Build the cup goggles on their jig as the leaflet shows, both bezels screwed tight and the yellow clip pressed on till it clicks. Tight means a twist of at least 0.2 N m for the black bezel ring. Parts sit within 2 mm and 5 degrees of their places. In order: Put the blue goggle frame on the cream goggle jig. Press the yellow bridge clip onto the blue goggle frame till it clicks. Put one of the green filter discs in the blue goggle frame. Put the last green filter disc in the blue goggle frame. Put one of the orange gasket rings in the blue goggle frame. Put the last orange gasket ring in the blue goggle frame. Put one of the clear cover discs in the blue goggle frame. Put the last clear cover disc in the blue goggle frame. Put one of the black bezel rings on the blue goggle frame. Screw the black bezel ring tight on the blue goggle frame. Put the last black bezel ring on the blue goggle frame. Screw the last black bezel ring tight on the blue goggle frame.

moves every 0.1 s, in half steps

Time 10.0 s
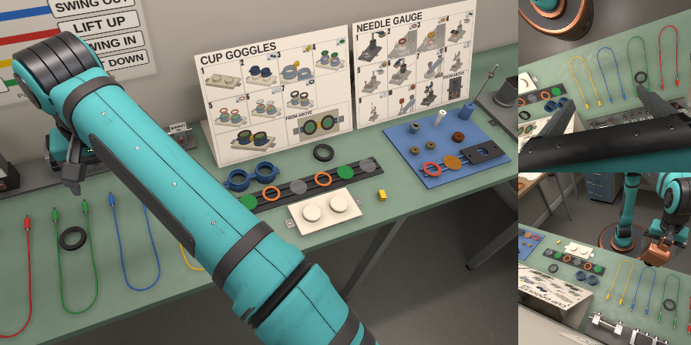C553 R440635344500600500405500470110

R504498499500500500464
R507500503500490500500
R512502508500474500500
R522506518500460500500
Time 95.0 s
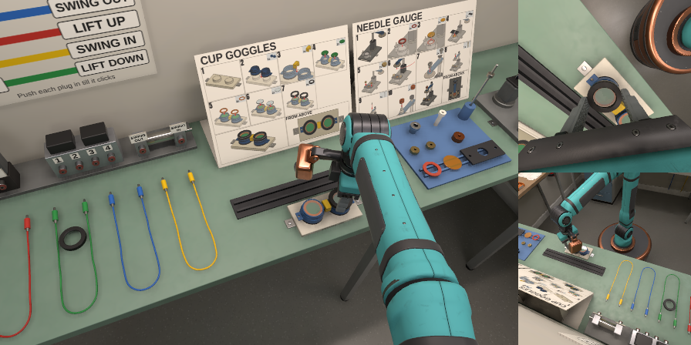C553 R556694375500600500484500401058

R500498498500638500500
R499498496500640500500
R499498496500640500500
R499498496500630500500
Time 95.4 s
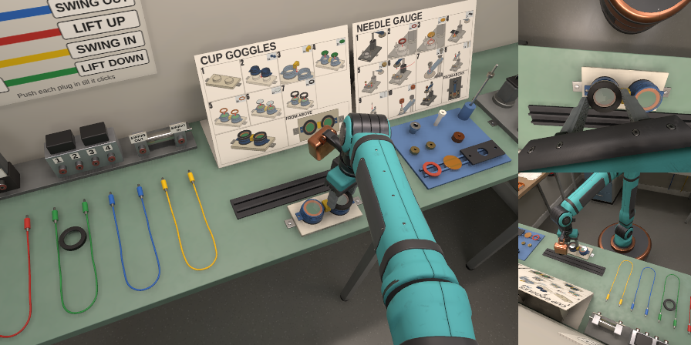C553 R556694375500600500416500446058

R499498496500610500500
R499498496498588502500
R497498497500568502500
R497498497500550502500
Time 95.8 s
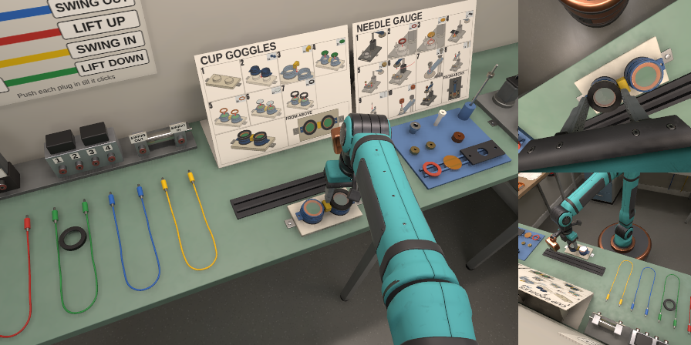C553 R556694375500600500400500492058

hold
hold
hold
hold
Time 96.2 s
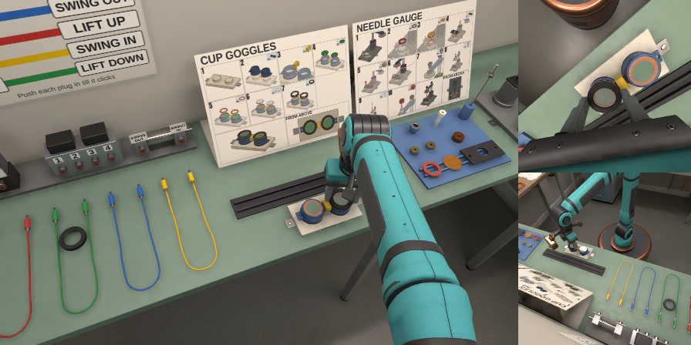C553 R556694375500600501400500506058

hold
R498498498498506500514
R498498498498504500508
hold
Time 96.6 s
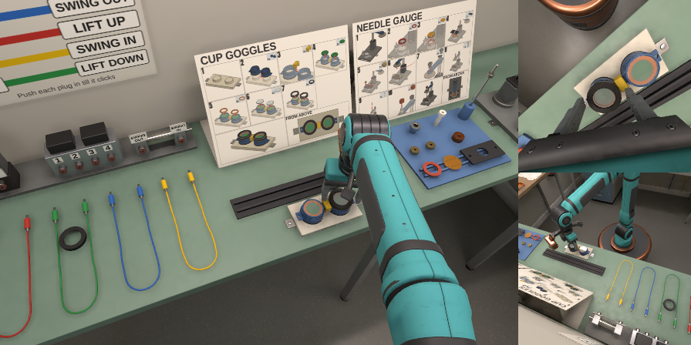C553 R556694375500600500400500508068

hold
hold
hold
R500488498
R499474496
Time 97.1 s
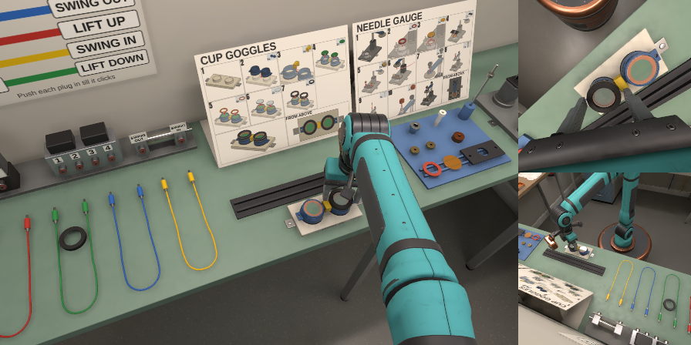C553 R556694375500600500400500508066

R495452497502486500500
R489434496502472500500
R464422493502460500500
R434422488500456500507
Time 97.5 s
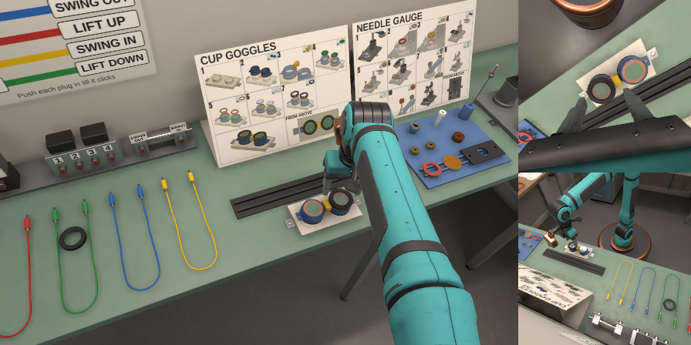C553 R553684375500600500400500495070

R400440482500454500500
R375464478500454500500
R358482475500454502500
R351492474498454502500
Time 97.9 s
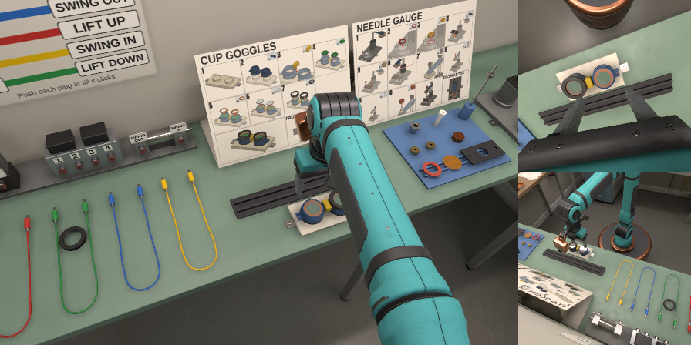C553 R535678372501600500405501470073

R349496473498452502500
R349498473498452502500
R349498473500452502500
R349498473500454502500
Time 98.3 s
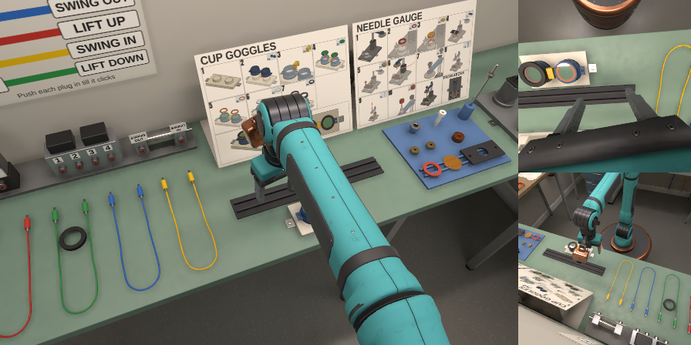C553 R512678368500600500415500447073

R349500473500454502500
R347500473500454502500
R347500473500454502500
R347498473500454502500
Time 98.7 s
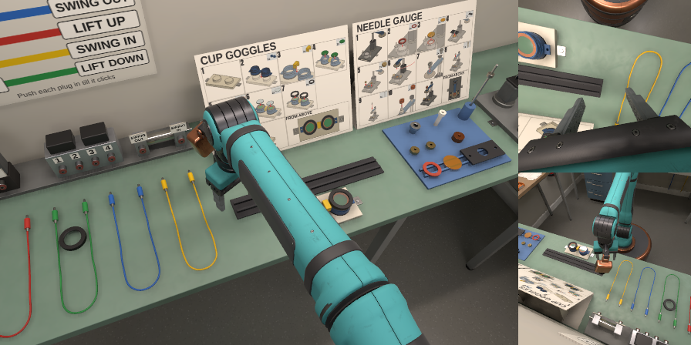C553 R491678365501600500429501430073

R349498473498454502500
R349500475498452502500
R349498475498452502500
R349500475500452502500
